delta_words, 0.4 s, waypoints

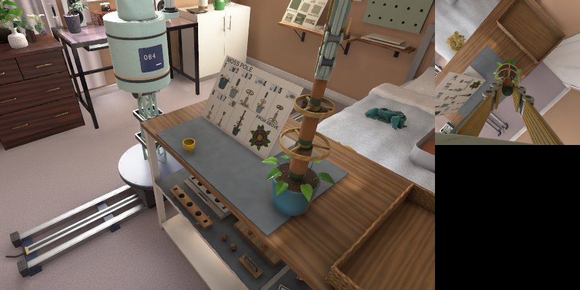R 249 232 620, 0 100 0, -27 0 -96, 28. Camera 698, 1 60 80, 100 -2 0

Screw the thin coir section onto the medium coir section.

R right 0 cw 23 open 13
